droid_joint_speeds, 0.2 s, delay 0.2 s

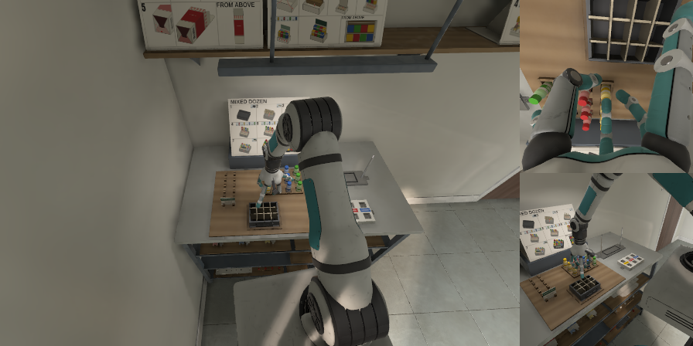R joints -2 48 98 2 33 -32, 607 21 122, 0 1 -100, 84 54 1, 34, tips 0 -25 147, 110 -36 132, 14 20 147, -15 21 146, -113 -37 129. Torso joints 869. Base. Camera 19 174 961, 63 -11 -76, -17 -99 0

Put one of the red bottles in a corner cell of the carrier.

[0.16, 0.22, -0.42, -0.06, 0.21, 1.00, 0.79, 0.000, 0.000, 0.000, 0.000, 0.000, 0.000, 0.000, 0.000, 0.000, 0.000, 0.000, 0.000, 0.000, 0.000, 0.000, 0.000, 0.000, 0.000, 0.00]
